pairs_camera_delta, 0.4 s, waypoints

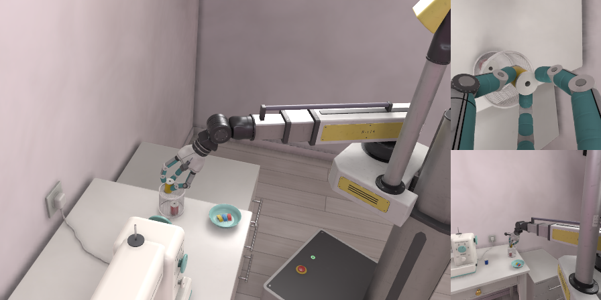R -177 102 1533, -64 68 36, -54 -73 42, 25, tips 0 -22 146, 18 10 146, -17 9 147. Camera 1893, 8 -80 -59

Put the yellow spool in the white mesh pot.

position x=-9 y=+10 z=+6 rotation rx=+1.3 ry=+3.1 rz=-4.0 grip=-14 thumb thumb_x=+0 thumb_y=+8 thumb_z=-3 index index_x=-11 index_y=-8 index_z=-5 middle middle_x=+10 middle_y=-6 middle_z=-5
